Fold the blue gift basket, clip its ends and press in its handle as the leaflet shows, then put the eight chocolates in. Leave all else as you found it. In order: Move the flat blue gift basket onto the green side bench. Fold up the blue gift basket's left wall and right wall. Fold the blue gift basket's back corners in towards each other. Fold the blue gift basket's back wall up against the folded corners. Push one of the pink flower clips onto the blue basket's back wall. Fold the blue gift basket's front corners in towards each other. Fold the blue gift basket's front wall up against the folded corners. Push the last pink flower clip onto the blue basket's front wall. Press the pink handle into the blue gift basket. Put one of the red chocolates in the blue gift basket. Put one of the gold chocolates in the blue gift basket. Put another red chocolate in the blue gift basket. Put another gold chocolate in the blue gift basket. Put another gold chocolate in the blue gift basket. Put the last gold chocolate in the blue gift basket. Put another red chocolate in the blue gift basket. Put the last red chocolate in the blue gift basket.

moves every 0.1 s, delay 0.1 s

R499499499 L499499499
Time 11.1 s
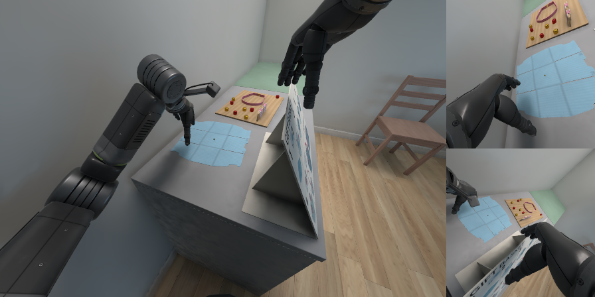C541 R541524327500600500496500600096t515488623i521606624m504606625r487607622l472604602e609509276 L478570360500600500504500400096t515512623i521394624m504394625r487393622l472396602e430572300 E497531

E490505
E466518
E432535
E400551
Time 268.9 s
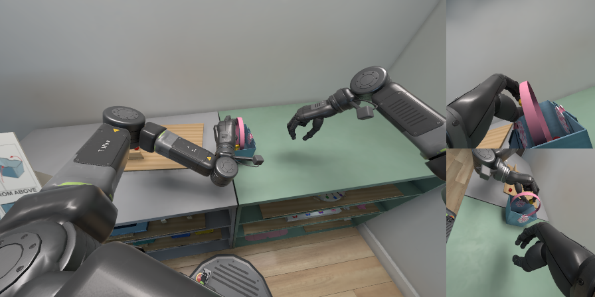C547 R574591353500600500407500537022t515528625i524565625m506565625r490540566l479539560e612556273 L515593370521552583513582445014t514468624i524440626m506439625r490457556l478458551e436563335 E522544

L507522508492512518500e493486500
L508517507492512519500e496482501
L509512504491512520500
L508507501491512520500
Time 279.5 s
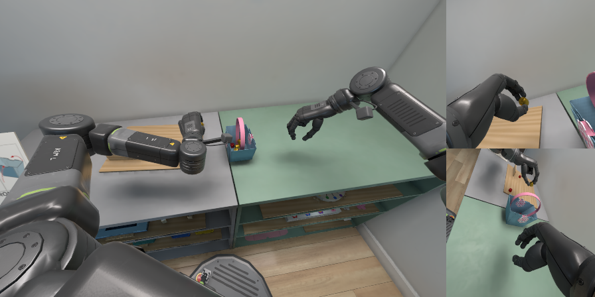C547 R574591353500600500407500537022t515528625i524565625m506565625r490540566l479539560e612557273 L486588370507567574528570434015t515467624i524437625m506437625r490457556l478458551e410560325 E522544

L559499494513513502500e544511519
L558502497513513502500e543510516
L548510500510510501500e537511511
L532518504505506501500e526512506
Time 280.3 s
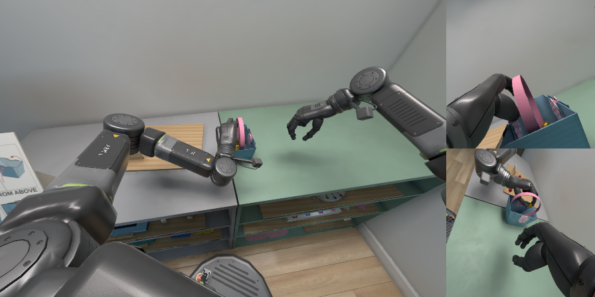C547 R574591353500600500407500537022t515528625i524565625m506565625r490540566l479539560e612556273 L517599372522556580503581442015t515467624i524437625m506437625r490457556l478458551e435567334 E522544

L508517507492512519500
L508511503492512520500
L508508501491512520500e497477502
L506507498490512518500
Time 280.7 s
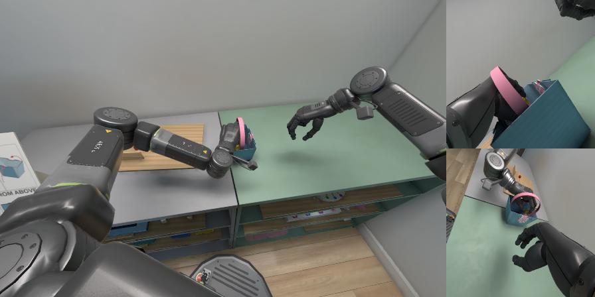C547 R574591353500600500407500537022t515528625i524565625m506565625r490540566l479539560e612556273 L520606374517570570471571436015t515467624i524437625m506437625r490457556l478458551e432562334 E522544

L505508497487513517500
L503510495481515517500
L502510493479515516500e494470498
L499508489479513514500e498469498
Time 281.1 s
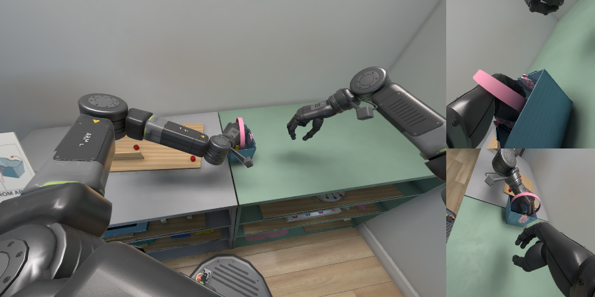C547 R574591353500600500407500537022t515528625i524565625m506565625r490540566l479539560e612556273 L522611372509586551443546432015t515467624i524437625m506437625r490457556l478458551e430553334 E522544

L499506488485509511500t500495498i500503499m500502499
L499503492492505506500t500499500i500500501m500500501
Lt500501500i500499500m500499500
Lt500501500i500498500m500498500
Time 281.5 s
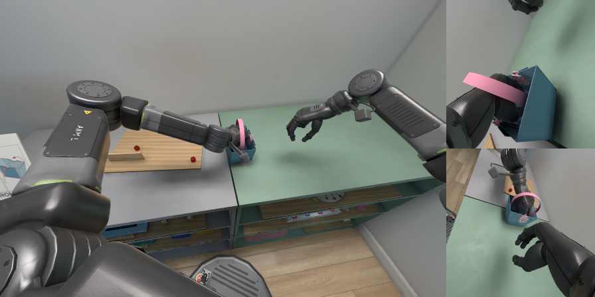C547 R575592353500600500407500537022t515528625i524565625m506565625r490540566l479539560e612557273 L521615369502594534431526433017t515468624i524436626m506437625r490457556l478458551e430545334 E522544

Lt500502499i500498499m500498499
Lt500502500i500498500m500498500
hold
Lt500502500r500502503l500501503
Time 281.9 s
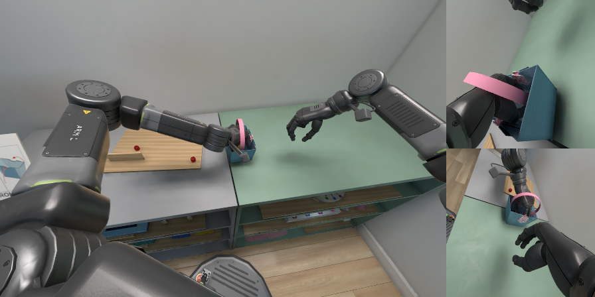C547 R575592353500600500407500537022t515528625i524565625m506565625r490540566l479539560e612557273 L521615369502594534431526433021t515470624i524434625m506434625r490457556l478458551e430545334 E522544

Lt500502500i500501500r500501503
Li500501500r500502507l501502506
Lr500500504
Lr500501502l500500503
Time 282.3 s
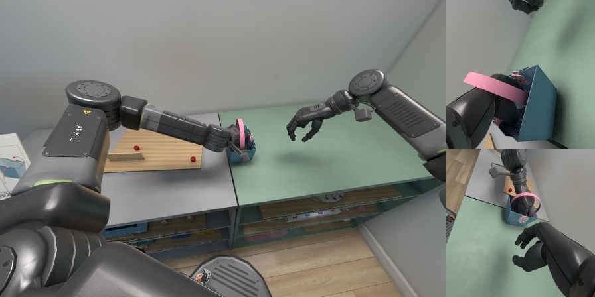C547 R575592353500600500407500537022t515528625i524565625m506565625r490540566l479539560e612557273 L521615369502594534431526433023t515472624i524434625m506434625r490459561l478460556e430545334 E522544

Lr500500502l500500502
L501498500501499499500
L501495504507496494500r500500502
L502492509514492490500r500500502l501500501
L500489509520487486500e502526502
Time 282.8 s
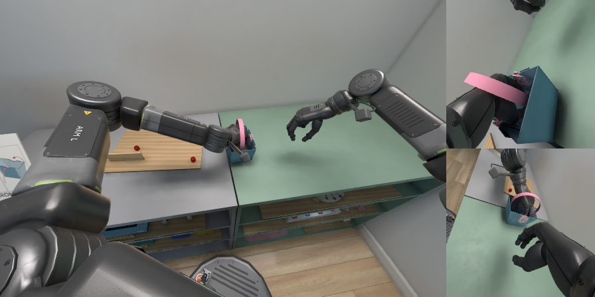C547 R575592353500600500407500537022t515528625i524565625m506565625r490540566l479539560e612557273 L522614370504593537433530432023t515472624i524434625m506434625r490459564l478461558e430546334 E522544

L499487506523484484500e507530503
L497487502519485482500r500501501l500500501e508527502
L496488501514486482500
L493489499511488481500
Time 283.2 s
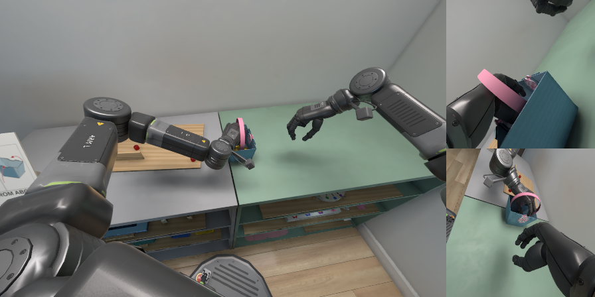C547 R574591353500600500407500537022t515528625i524565625m506565625r490540566l479539560e612556273 L521609373513577562456561433023t515472624i524434625m506434625r490459565l479461559e431556334 E522544

L492490497510489481500
L491486494509488481500
L492482492508488481500
L492476490508488481500e509511500
